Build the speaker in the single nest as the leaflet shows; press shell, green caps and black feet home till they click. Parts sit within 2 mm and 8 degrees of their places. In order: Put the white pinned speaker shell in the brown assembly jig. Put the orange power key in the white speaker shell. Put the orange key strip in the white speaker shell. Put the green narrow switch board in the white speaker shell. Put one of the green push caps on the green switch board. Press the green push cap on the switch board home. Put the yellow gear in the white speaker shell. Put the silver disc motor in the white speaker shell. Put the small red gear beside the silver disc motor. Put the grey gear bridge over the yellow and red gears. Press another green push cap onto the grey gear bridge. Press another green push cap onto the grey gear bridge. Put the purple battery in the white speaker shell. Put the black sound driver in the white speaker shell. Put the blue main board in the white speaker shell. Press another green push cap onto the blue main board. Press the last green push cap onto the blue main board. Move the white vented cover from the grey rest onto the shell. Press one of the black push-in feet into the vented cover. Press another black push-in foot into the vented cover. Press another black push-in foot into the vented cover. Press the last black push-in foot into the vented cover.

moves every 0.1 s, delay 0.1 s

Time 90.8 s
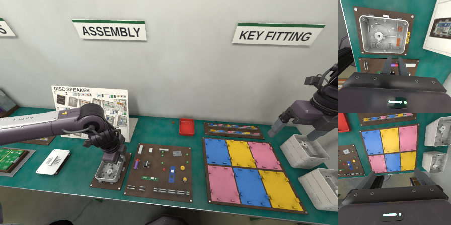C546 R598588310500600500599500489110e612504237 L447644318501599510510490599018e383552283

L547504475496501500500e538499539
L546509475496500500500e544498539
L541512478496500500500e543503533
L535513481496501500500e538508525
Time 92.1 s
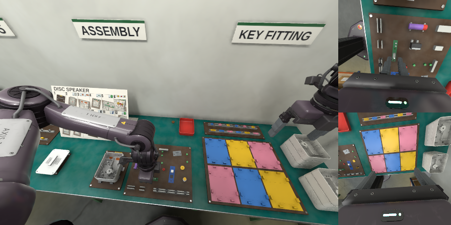C546 R598588310500600500599500489110e612504236 L480651301501600501511499599018e412555309

L498500500
hold
hold
hold
L499508498500501500500
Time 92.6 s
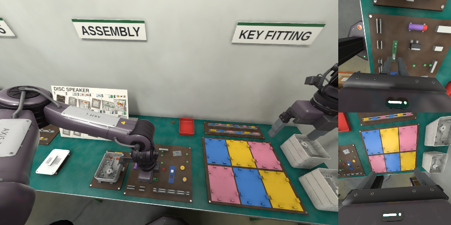C546 R598588310500600500599500489110e612504236 L480651301501600501511499599018e412555308

L499516497
L499517498
L499513499
L499508499
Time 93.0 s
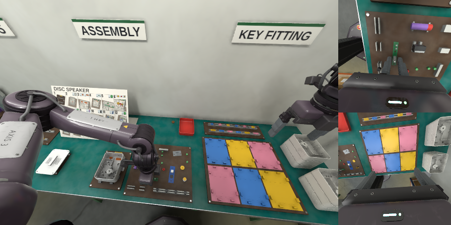C546 R598588310500600500599500489110e612504236 L480658301500600500512500599018e413558309

L500504499
hold
hold
L499500500500500500488
hold
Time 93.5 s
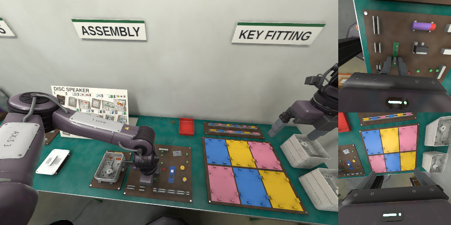C546 R598588310500600500599500489110e612504236 L480659301501600500512499599018e413559309

hold
hold
hold
hold
L499493499
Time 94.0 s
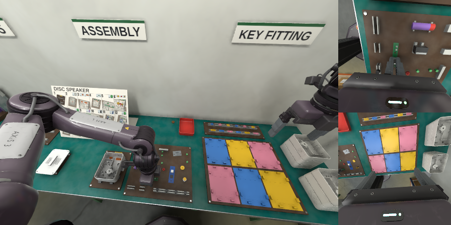C546 R598588310500600500599500489110e612504236 L480659301500600500512500599006e413559309

L498486499
L491477503
L480471509
L469476515
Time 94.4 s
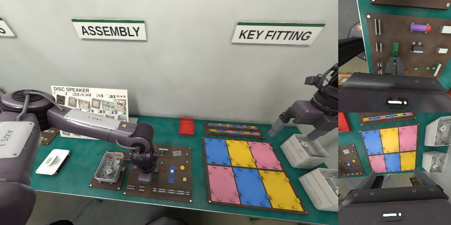C546 R598588310500600500599500489110e612503236 L478654301500600500512499599006e410556308

L460485518500499500500e465487476
L455494520e464492472
L453498522500499500500e466495470
L451500523
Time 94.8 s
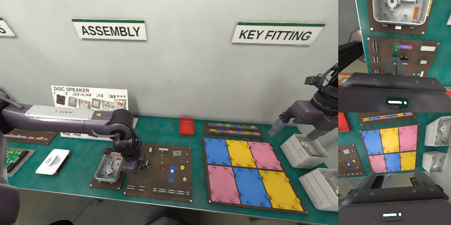C546 R598588310500600500599500489110e612504236 L462646309501600501512499599006e395550297

L452500523
L457500520500499501500
L464500517
L473502513
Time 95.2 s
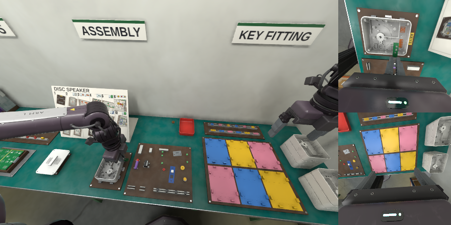C546 R598588310500600500599500489110e612504237 L442647319501600500510500599006e383550284

L483504508
L492503503
L498501500
hold
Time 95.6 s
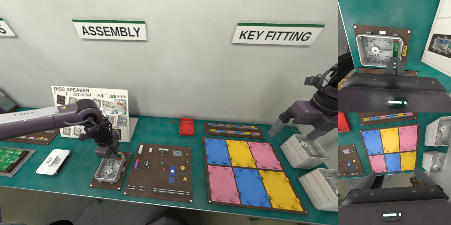C546 R598588310500600500599500489110e612504237 L434648324500600500510500599006e381551281

hold
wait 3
L501499499
hold
hold
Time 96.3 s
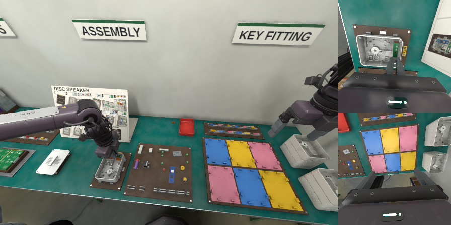C546 R598588310500600500599500489110e612504237 L434648324500600500510500599006e381551281

hold
L500508499
L500515499
L500513499
L500506499
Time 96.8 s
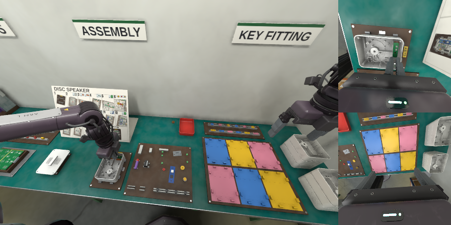C546 R598588310500600500599500489110e612504237 L434652324500600500510500599006e382552282

L500504499
L500504499
L500505499
L499505499
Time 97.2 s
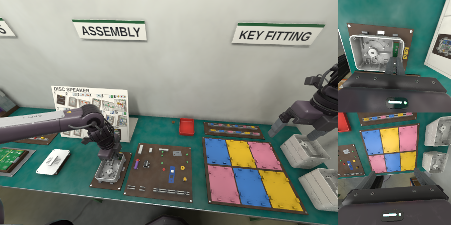C546 R598588310500600500599500489110e612504237 L434654324500600500510500599006e382553282

hold
L500500499
Le502498504
hold
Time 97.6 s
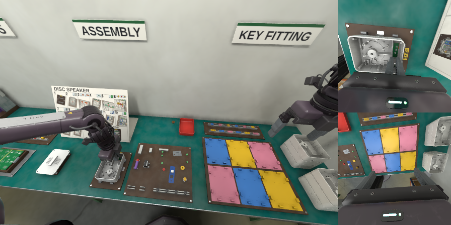C546 R598588310500600500599500489110e612504237 L434656324500600500510500599006e382553283

hold
L500500499500500500504
hold
L500499499
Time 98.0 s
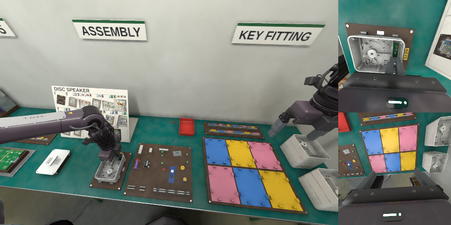C546 R598588310500600500599500489110e612504237 L434656324500600500510500599006e382553283

hold
hold
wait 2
L500495499
L500488499
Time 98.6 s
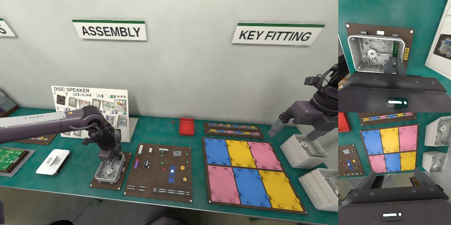C546 R598588310500600500599500489110e612504237 L434656323500600500510500599010e382553283

L500480499
L502475499500500500508
L511480498
L523489498
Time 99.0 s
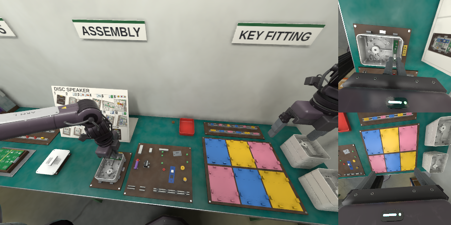C546 R598588310500600500599500489110e612504237 L435647324500600500510500600010e381551281

L537496497e520496527
L547498496e528495534
L554499495500499500500e534496537
L558500494
